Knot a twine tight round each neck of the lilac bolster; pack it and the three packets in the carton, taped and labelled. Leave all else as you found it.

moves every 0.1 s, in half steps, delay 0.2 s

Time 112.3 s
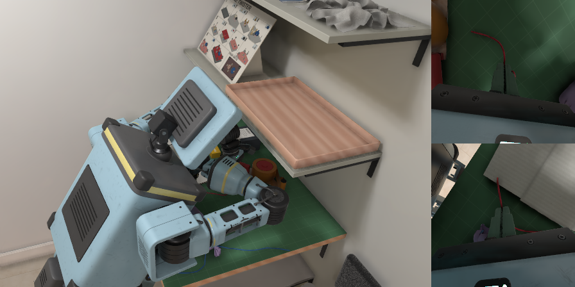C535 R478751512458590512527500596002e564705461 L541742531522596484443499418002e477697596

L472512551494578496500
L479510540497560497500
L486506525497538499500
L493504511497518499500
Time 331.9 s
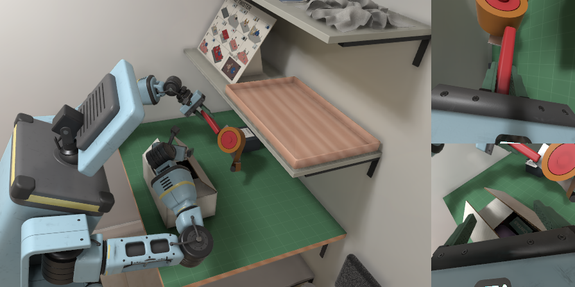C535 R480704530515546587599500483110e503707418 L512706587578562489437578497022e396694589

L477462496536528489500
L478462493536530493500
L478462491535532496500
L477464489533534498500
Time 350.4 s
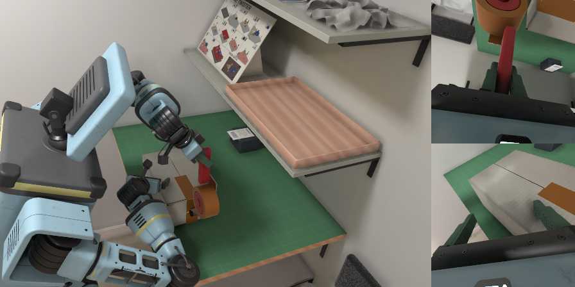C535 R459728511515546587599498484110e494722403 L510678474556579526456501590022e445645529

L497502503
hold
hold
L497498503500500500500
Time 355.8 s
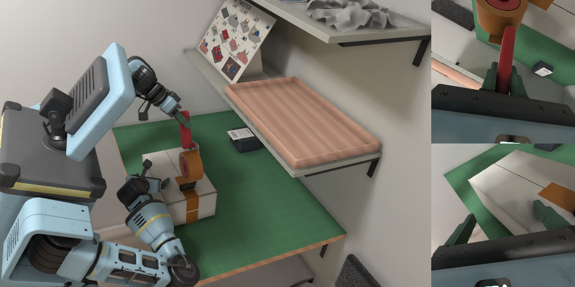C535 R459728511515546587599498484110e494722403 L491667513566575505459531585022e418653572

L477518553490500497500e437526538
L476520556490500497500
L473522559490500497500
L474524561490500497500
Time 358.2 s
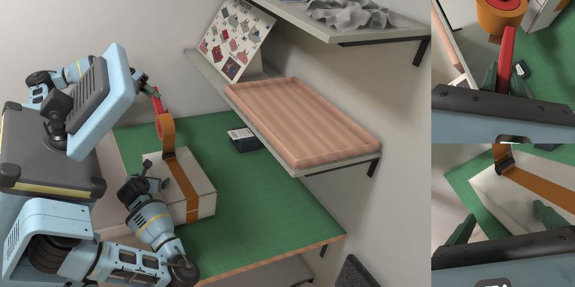C535 R459728512515546587599498484110e494722403 L456684587582548470474579555022e338677583

L482510539500500500500
L490508525
L496504512
L500502504503498503500
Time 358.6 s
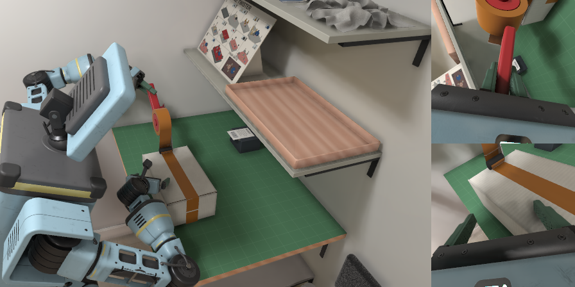C535 R459728512515546587599498484110e494722403 L451686598583545468475582552022e337677582

hold
hold
L500502504
L496502512
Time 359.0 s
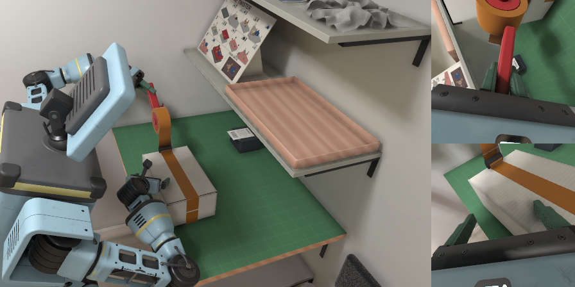C535 R459728511515546587599498484110e494722403 L450686599583545468475582551022e337677582

L490500525
L487500533505500502500
L490508525508500504500
L497510510502500499500
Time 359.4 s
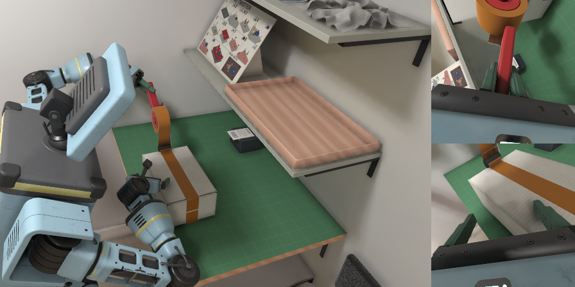C535 R459728511515546587599498484110e494722403 L449686602583546469475582551022e337677582

L504508492
L509500479
L509498479
L505496485
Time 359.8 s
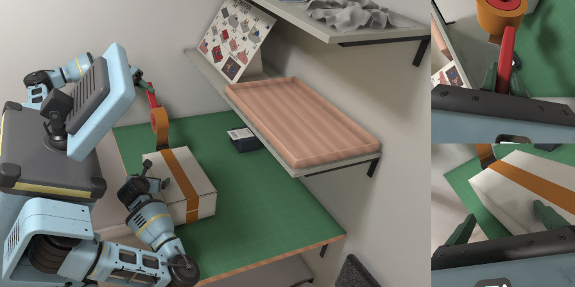C535 R459728512515546587599498484110e494722403 L448689604582549471473578556022e337677582

L505496490
hold
hold
L501498502
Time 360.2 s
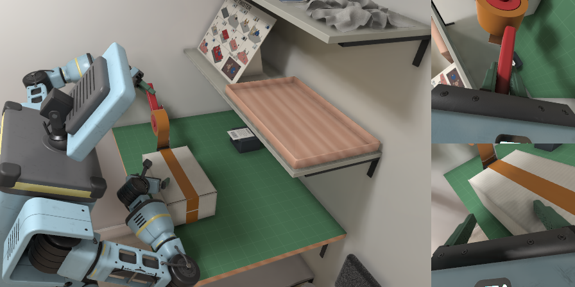C535 R459728512515546587599498484110e494722403 L449689602582550472472577557022e336676582

L495500510
L491506521e501508504
L488514526495500498500
L495520510
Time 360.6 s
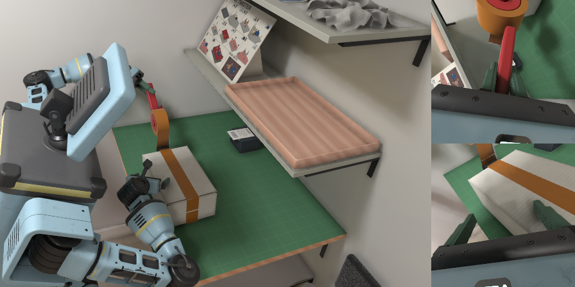C535 R459728511515546587599498484110e494722403 L448689603582549471473579556022e337676582

L505524490
L511514479
L508504480
L505498490
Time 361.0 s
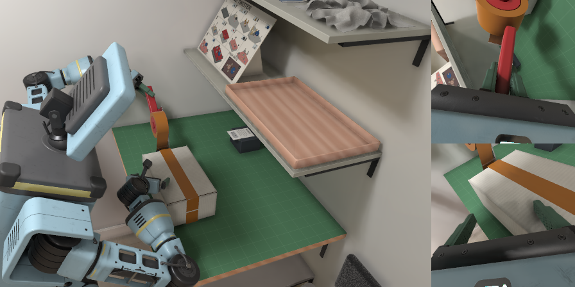C535 R459728512515546587599498484110e494722403 L448694604582549471473579555022e336677582

L501496497495500498500
L498496505
L495496510
L494502513
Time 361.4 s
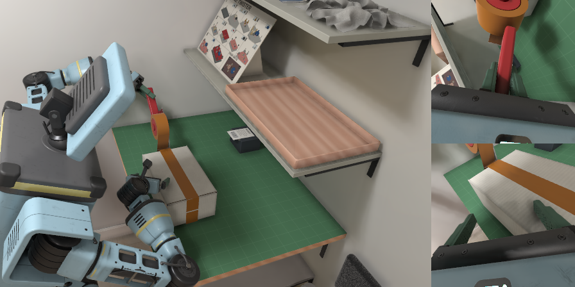C535 R459728512515546587599498484110e494722403 L448694603582549471473578556022e336677582

L494510513e501510502
Re500506500 L492512514e501520502
Re499504496 L496512508e501522502
L505514492e498510501
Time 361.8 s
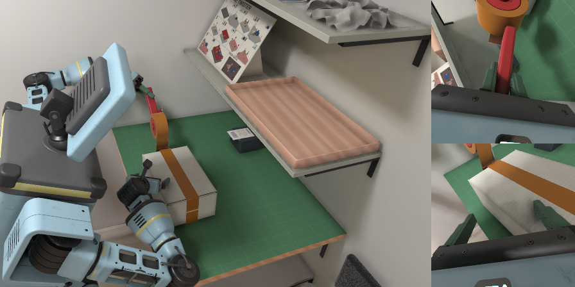C535 R459728512515546587599498484110e494722403 L447696606582549470473579555022e336678582

L511518479e496502500
L509510478e496500500
L507500485e500502500
Le500502500
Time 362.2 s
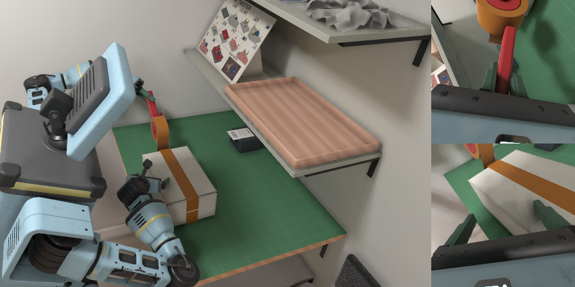C535 R459727512515546587599498484110e494722403 L448699604582549471473579555022e336681582

L504496492
L504490488497500499500
L509482479503500501500
L515472467511500507500
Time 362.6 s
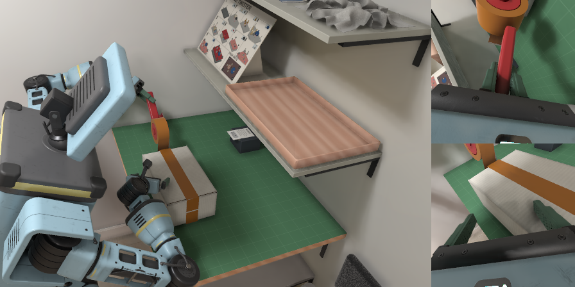C535 R459728512515546587599498484110e494722403 L449699602582550472472578556022e336681582

L520466456518500508500
L523462453520500508500
L521464458518502508500
L515472471510500505500
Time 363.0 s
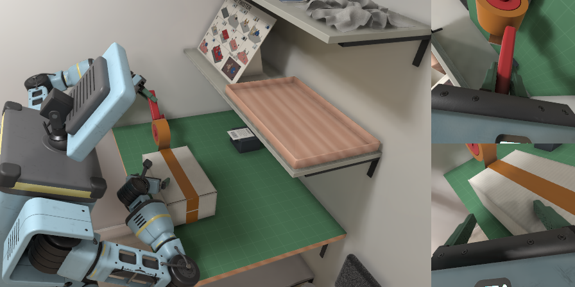C535 R459728512515546587599498484110e494722403 L452693595578559480467567567022e337680582

L509482484503500501500
L505490492499500498500
L502494499
L495490510492500496500
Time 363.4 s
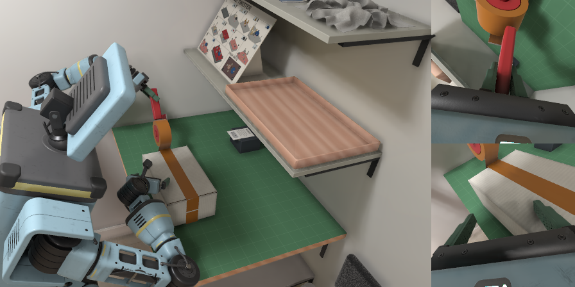C535 R459728512515546587599498484110e494722403 L455689590574565486464557574022e342679584

L488480526
L480468544492500496500
L474464552492498495500
L479470542
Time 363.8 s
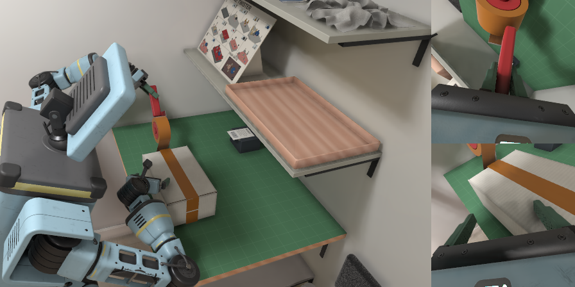C535 R459728512515546587599498484110e494722403 L453686594575564484465559572022e342678584

L487480528497498497500
L496490512497500497500
hold
hold
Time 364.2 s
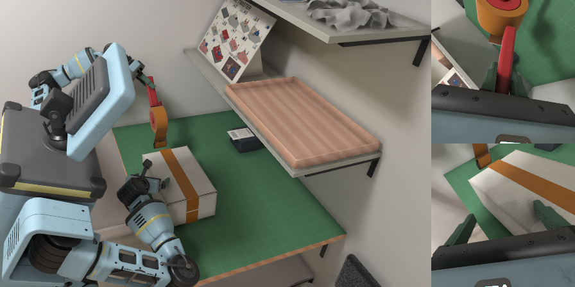C535 R459728512515546587599498484110e494722403 L449681602576562483465562570022e342678584

hold
R505496496493494505500 L506486504495500498500
R509484490487486505500e527448488 L512470510492498495500
R518464480482476504500e542414474 L522452520484496491500
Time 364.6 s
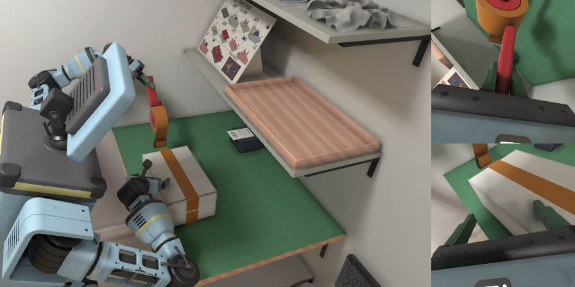C535 R459727511514547587599498485110e494722403 L449681602576562482466562570022e342678584

R522448466480466503460 L528440524479494489500
R525442442482464502460 L522464507471486496500
R527444417487464500460 L509500484462478508500
R529448404494464500460 L498528467458476513500
